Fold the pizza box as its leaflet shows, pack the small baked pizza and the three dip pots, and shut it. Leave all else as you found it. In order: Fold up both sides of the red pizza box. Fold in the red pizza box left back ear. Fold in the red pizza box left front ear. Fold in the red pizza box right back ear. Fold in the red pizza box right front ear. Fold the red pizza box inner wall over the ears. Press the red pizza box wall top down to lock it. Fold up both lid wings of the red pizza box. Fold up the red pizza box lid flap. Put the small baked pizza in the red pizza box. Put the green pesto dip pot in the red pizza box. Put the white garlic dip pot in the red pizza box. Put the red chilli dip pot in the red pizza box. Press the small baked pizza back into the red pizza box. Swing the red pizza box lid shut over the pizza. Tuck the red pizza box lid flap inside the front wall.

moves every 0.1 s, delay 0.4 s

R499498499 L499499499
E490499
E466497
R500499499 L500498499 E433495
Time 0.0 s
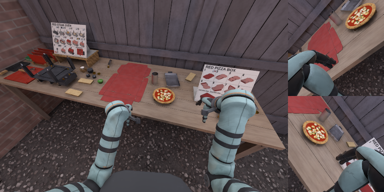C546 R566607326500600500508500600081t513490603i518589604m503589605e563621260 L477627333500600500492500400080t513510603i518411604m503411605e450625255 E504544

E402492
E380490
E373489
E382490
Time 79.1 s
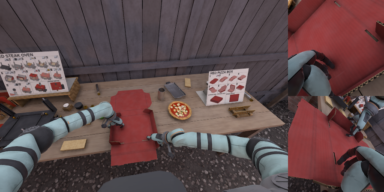C545 R513670317490599504412489547040t512503598i513575598m505537562e600599281 L449668342462592489412461475040t513497598i513424598m505463563e407589288 E492544

R482488519501520500500e469520493
R487491524501520500500
R493494528501519500500
R500497530501519500500 Lt501500499
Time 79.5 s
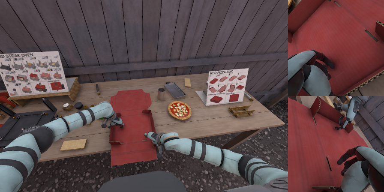C545 R506667320493600506432490572041t512503598i513575598m505537562e593612270 L449668342462592489412461474040t512497598i512424598m505463563e407589289 E492544

R508501530501519499500
R514503528501519499500
R517505522501514500500
R516505515501509500500
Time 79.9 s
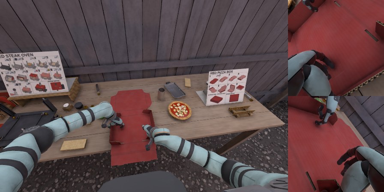C545 R502665331495600508455490589041t513503598i513575598m505537562e580619268 L449668342462592489412461474040t513497598i513424598m505463563e407589289 E492544

R510503508t499501499 Lt500499500
R502499500 Lt500499501
R493494492501495500500 Li500496500
R484490485501490500500e505497503
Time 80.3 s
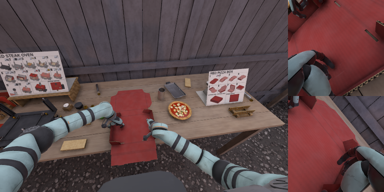C545 R508667342497600509477490597041t514503598i513575598m505537562e573621268 L449668342462592489412461474041t513497597i513424598m505463563e407589289 E492544

R482487481500488500500
R484485479500487500500t499500501
R487483477500487500500 Li500496501
R490479477499487500500t500500501
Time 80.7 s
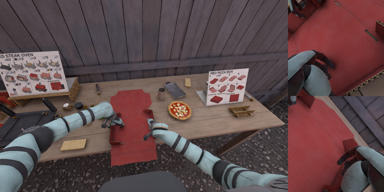C545 R507667341497599510474489596040t513504597i513575598m505537562e573621268 L449668342462592489412461474040t513497598i513424598m505463563e407589289 E492544

R492470480499490500500
R494465485500493500500
R496476492
R499491498 Lt500500499
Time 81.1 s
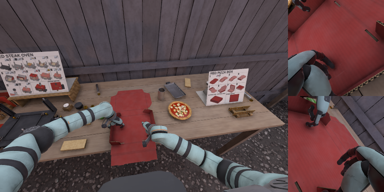C545 R500660331496599510456489589040t512503597i513575598m505537562e576620269 L449668342462592489412461474040t513497598i513424598m505463563e407589289 E492544

Lt499500499
hold
hold
R500498499
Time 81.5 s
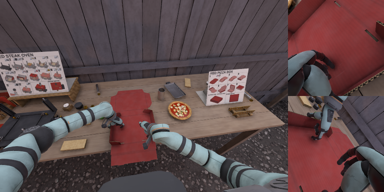C545 R498649326495599509449489585040t512503598i513575598m505537562e578620269 L449668342462592489412461474040t513497598i513424598m505463563e407589289 E492544

Rt501498501i500502502m500500503 Lt500499500
Rt501495505i502507506m499503518
Rt501490506i504509506m498521536
Rt500489504i505510504m498541538
Rt500492501i504504501m499549525
Ri502503500m500530510
Rm500517501 Lt500499501
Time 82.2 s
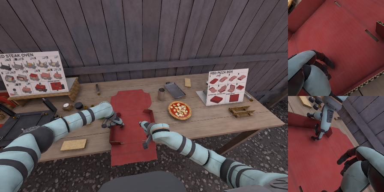C545 R498649326495599509449489585043t513501599i513579601m505536567e578620269 L449668342462592489412461474041t512497597i513424598m505463563e407589289 E492544

Rm500508499
Rt499499500m500506499
Li499496500
hold
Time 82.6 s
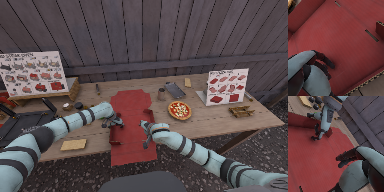C545 R498649326495599509449489585081t513491603i518587605m503582606e578620269 L449668342462592489412461474041t512497597i513424598m505463563e407589289 E492544

R501499498500498500500
R507499489504491498500
R515499480508484496500e531488498 L500502499t501499499i500496500
R518499476509481495500e537484498
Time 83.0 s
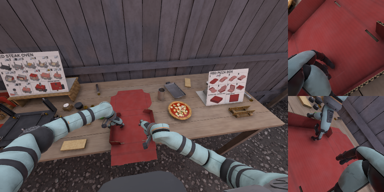C545 R498649326495599509449489585081t513489603i518589604m503589605e578620269 L449668342462592489412461474040t512497598i513424598m505463563e407589289 E492544

R518499475509481495500e535482497 L500503499
R518500475509480495500e534480496
R518500475509480494500 L499503499
R518500475509480494500 L499504499i500494501
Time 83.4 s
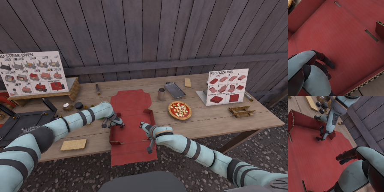C545 R501649322496599515438486577081t512489603i518589604m503590605e585617269 L450668342462592489412461475040t513497598i513425598m505463563e407589289 E492544

R518500476509480495500
R518499476509481495500 L499505498
R517501475509481495500 L499505498499499502500t499499499i499493501
R509514473512483494500 L498505498i499492501
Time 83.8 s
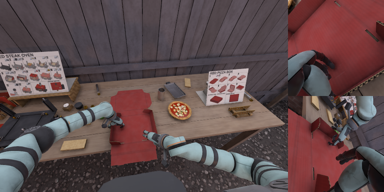C545 R509649312498596529417483553081t512489603i518589604m503590605e599609267 L449668343462592489412461474039t513497597i513426598m505463563e407590289 E492544

R501526470515486494500 Li499491501
R497531469516487494500
R496533470517488494500 Lt500500501i500489501
R496533477514491495500 Li500489501
